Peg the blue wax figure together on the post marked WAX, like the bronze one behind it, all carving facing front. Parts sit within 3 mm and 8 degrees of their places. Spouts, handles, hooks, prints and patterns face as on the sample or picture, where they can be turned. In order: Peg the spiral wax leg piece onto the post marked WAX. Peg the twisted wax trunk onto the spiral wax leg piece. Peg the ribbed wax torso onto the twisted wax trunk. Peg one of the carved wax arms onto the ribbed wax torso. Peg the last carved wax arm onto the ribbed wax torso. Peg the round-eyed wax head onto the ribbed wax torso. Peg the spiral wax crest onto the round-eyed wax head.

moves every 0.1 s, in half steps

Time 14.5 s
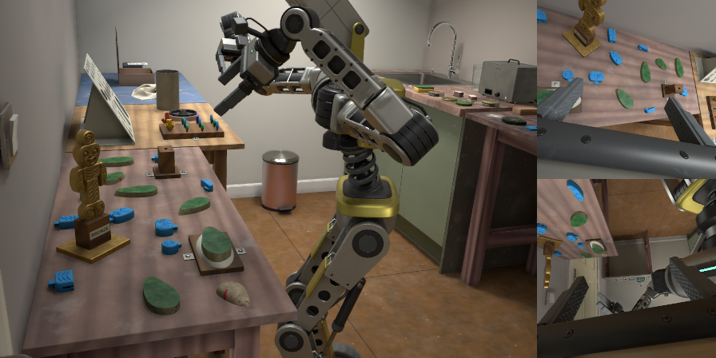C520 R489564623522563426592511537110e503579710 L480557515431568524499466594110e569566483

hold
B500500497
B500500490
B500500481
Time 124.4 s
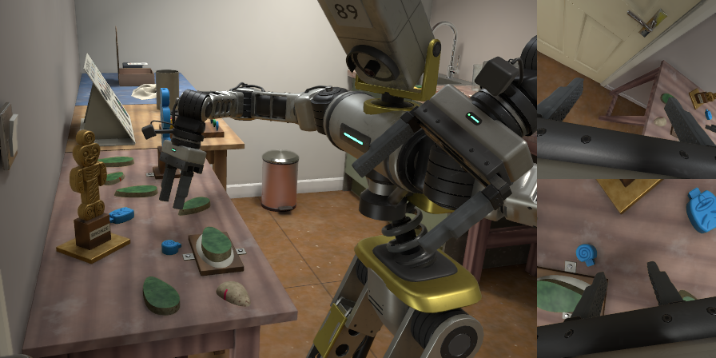C520 R454617512478595477439505579055e487577593 L535557374427568491457466584110e629566385

R510530420511490492500
R510524427512490493500
R511518442514490495500
R507512457514492495500
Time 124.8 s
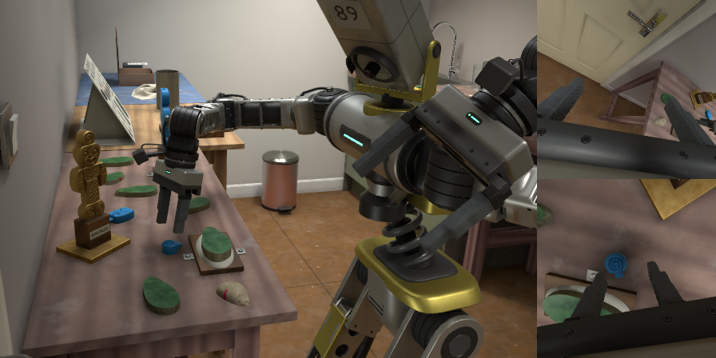C520 R456623497485598485433502575055e476580576 L535557374427568491457466584110e629567384

R503508475
R502506489503498498500
hold
hold
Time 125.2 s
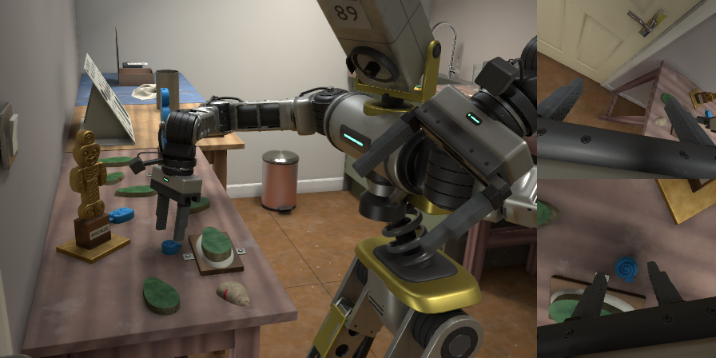C520 R456624493487599488432500573055e474581570 L535557374427568491458466584110e629567384

hold
R499514498
R499528498
R500532497
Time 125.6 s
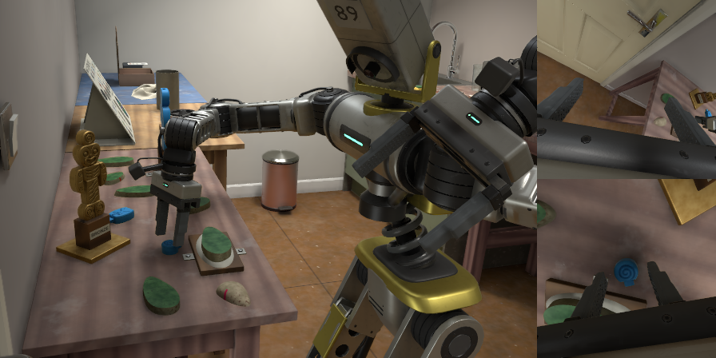C520 R456628493487599488432500573055e474582571 L535557374427568491458466584110e629567384

R500530497
R499524498
R499516498
R499508498
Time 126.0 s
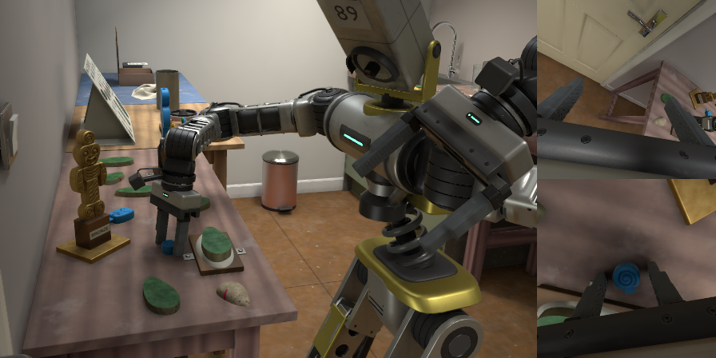C520 R456632493487599488432500573055e474584570 L535557374427568491458466584110e629567384

hold
hold
R500500500501498502460
R500500500501498502460
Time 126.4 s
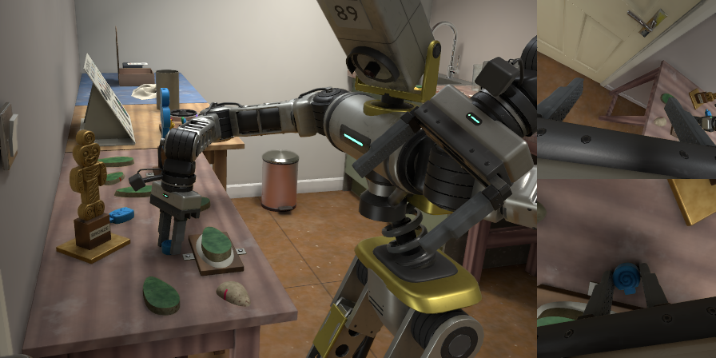C520 R456632493487598489431499573033e474584570 L535557374427568491458466584110e629567384

R500500500498500501465
hold
hold
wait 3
R500488500
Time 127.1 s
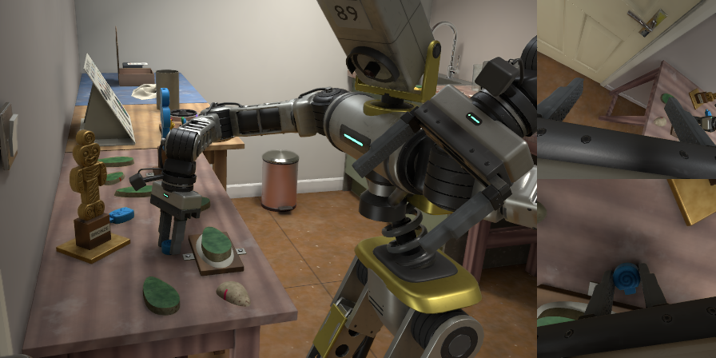C520 R456632493487598488432500573033e474584571 L535557374427568491458466584110e629567384

R497474502500502503500
R484466512493506510500
R468468527487510520500
R449474551484514525500
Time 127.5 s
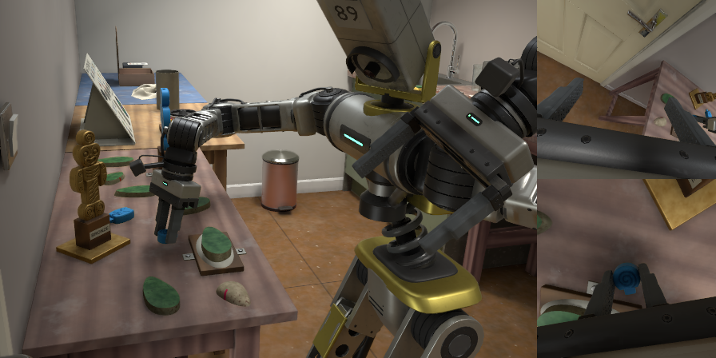C520 R452626495479596484435498576033e476582575 L535557374427568491458466584110e629567384

R433480571482518529500
R431482585480518530500e560486590
R435478589483516530500e566478588
R445468587483514530500
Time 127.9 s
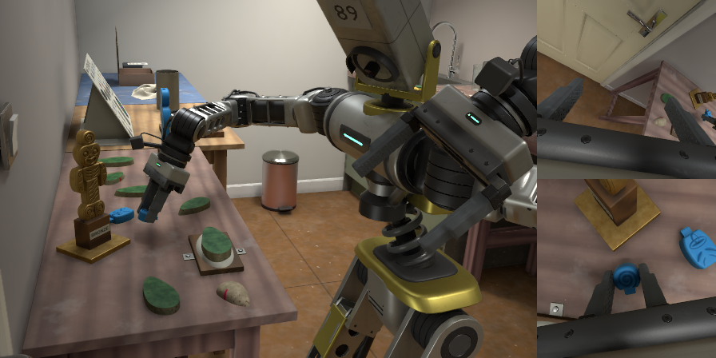C520 R439622512457587476445496584033e488579593 L535557374427568491458466584110e629567384

R456458581485514529500
R465450577485514529500
R470448573486514528500
R473448571486514528500
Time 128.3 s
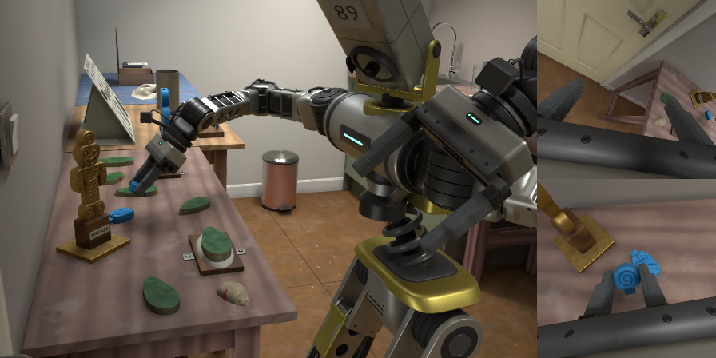C520 R430612529437572472455495589033e503574606 L535557374427568491458466584110e629567384

R476448571488512527500
R482446572488512527500
R487444572488510527500
R493440573489510526500
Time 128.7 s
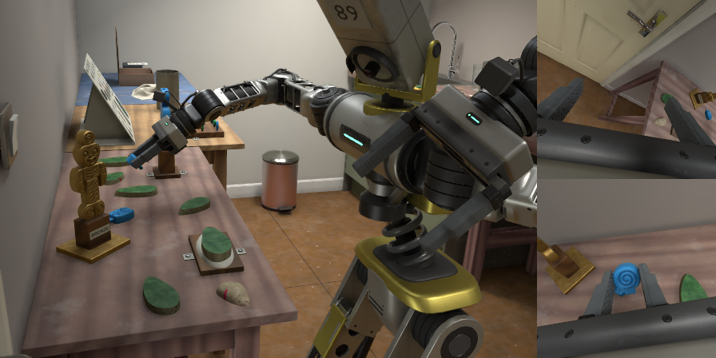C520 R426600544421555472464496593033e518567613 L535557374427568491458466584110e629567384

R497438575491510524500
R504436575490508523500e580476517
R511436577490506523500
R518434580491506524500
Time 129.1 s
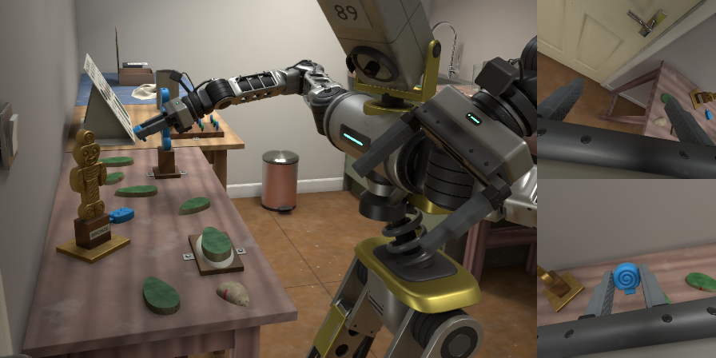C520 R427587560412538473470497595033e534561617 L535557374427568491458466584110e629567384

R522434579493506523500
R524432577491506522500
R526432578491506522500
R526436573494504522500
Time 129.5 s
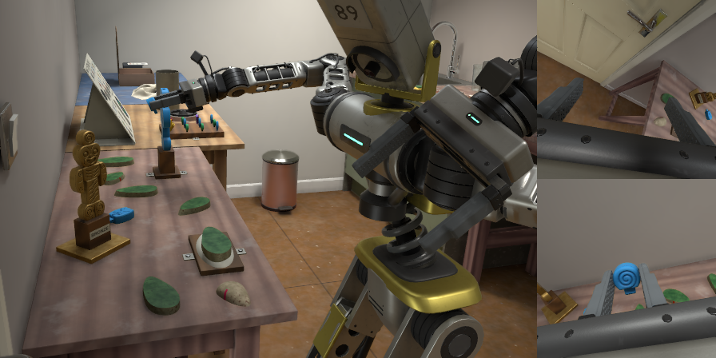C520 R432572577405522476475498597033e552556616 L535557374427568491458466584110e629567385

R522442566494502522500
R517450555493502520500
R513460550494502519500
R505472556494500519500
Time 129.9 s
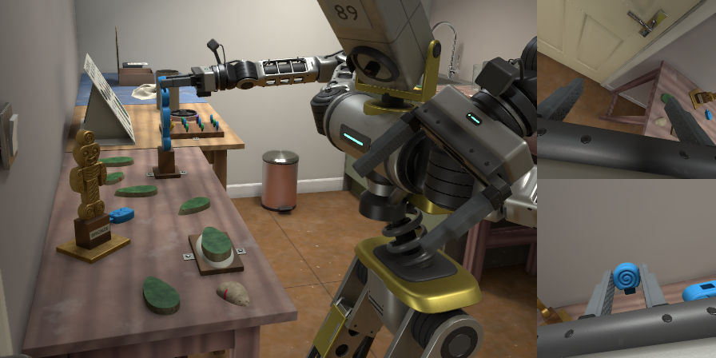C520 R436562590403506476476499597033e561554613 L535557374427568491458466584110e629567385

R497482565494500519500
R490496576495498516500
R484506582495498516500
R484514572495496516500
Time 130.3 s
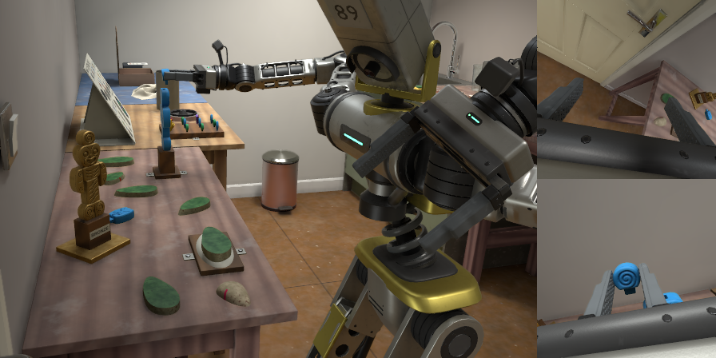C520 R435560605403493475475499597033e559555614 L535557374427568491458466584110e629567385

R484514552496496515500
R489510528496496511500
R493504510496498508500
hold
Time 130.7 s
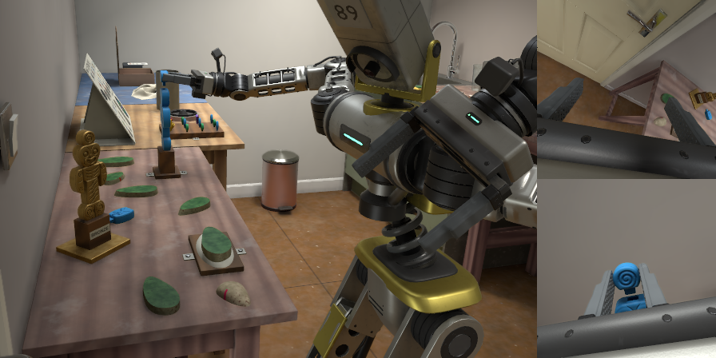C520 R432562613405483473472500596033e555559616 L535557374427568491458466584110e629567385

hold
hold
R500504500
R500508500502498499500
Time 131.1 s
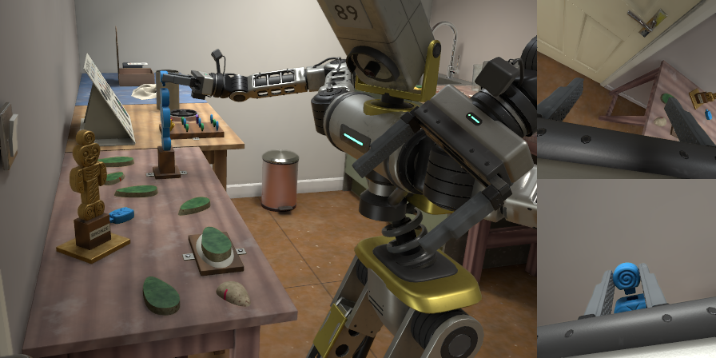C520 R432563613405483473472500596033e554559616 L535557374427568491458466584110e629567385

R500508500
R500508500
R500510500
R500510500
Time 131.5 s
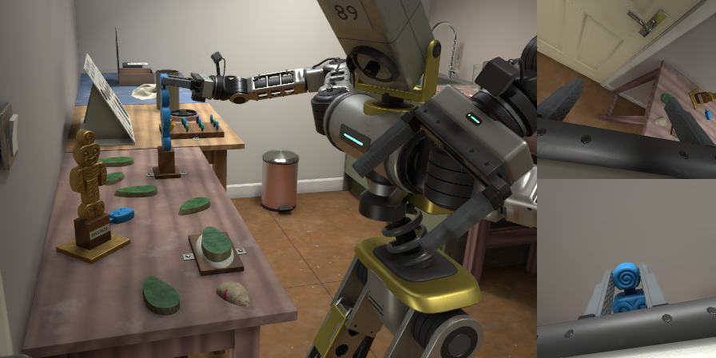C520 R432565613405483472472499596033e554559616 L535557374427568491458466584110e629567385

R500516500
R500520500500500497500
R500522500
R498518501
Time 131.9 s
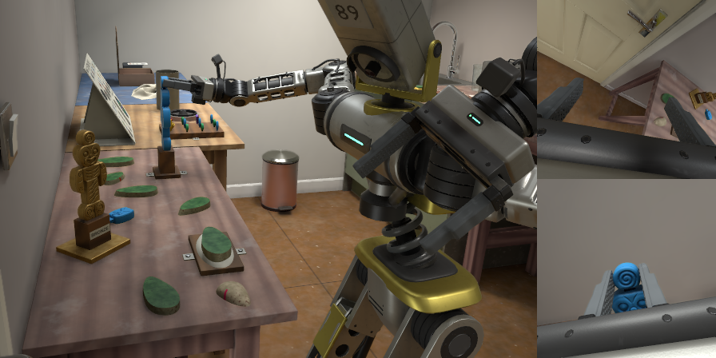C520 R432566612406483472472499596033e554560616 L535557374427568491458466584110e629567385

hold
hold
R498520501501500494500
R500528503501500492500
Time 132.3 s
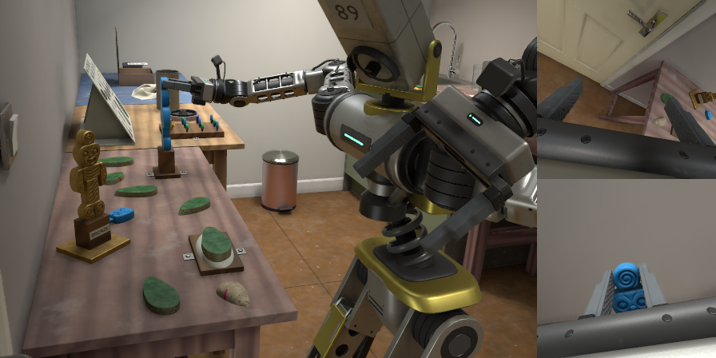C520 R432567612406483472471499596033e554560616 L535557374427568491458466584110e629567385

hold
hold
R498512501500502497500
R498504501
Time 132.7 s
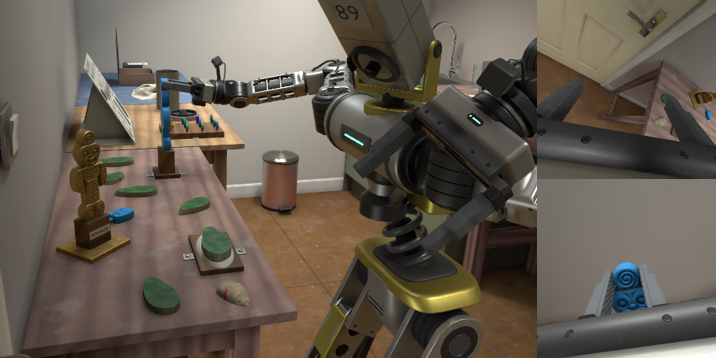C520 R432567612405483472472499596033e554561616 L535557374427568491458466584110e629567385

R500502500499500498500
R500502500
R500502500500500500500
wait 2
R500502500502500499514
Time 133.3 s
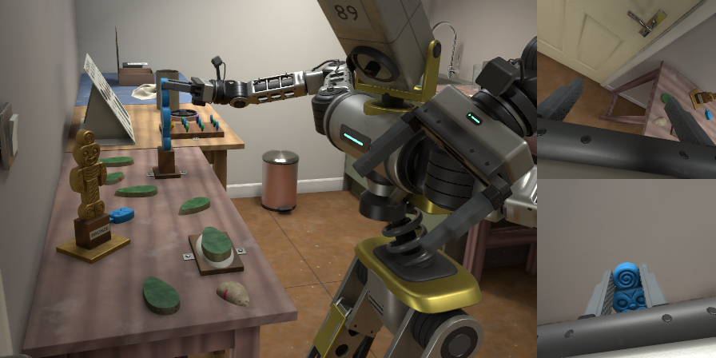C520 R432567613405483472472500596033e554561616 L535557374427568491458466584110e629567384

hold
hold
hold
hold
hold
